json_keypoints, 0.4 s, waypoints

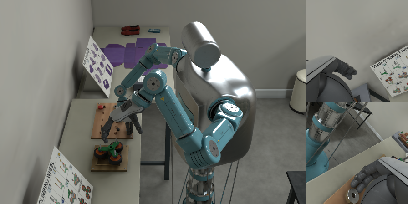R 287 -383 15, 0 0 -100, 4 100 0, 34, tips 15 22 124, 24 71 125, 7 71 125. L 464 328 593, 0 0 -100, -100 0 0, 96, tips 15 12 123, 21 -106 124, 4 -106 125. Base. Camera 668 1327 1437, -24 -78 -58, -96 29 0
{"right": {"points": [287.1, -382.5, 134.9, 286.2, -410.1, 15.0, 288.2, -356.1, 14.8], "thumb": [15.2, 22.1, 124.0], "index": [23.9, 71.3, 125.2], "middle": [6.6, 71.0, 124.8]}, "left": {"points": [464.1, 327.8, 712.5, 406.0, 327.7, 592.5, 522.0, 327.8, 592.5], "thumb": [15.2, 12.0, 123.1], "index": [21.2, -105.7, 124.2], "middle": [4.1, -106.2, 125.3]}, "base": [0.0, 0.0, 0.000]}

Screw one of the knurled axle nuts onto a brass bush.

{"right": {"points": [287.2, -382.5, 135.0, 286.4, -406.1, 15.1, 288.1, -360.0, 14.9], "thumb": [15.2, 26.1, 124.0], "index": [23.9, 67.3, 125.2], "middle": [6.6, 67.0, 124.8]}, "base": [0.0, -0.1, 0.000]}
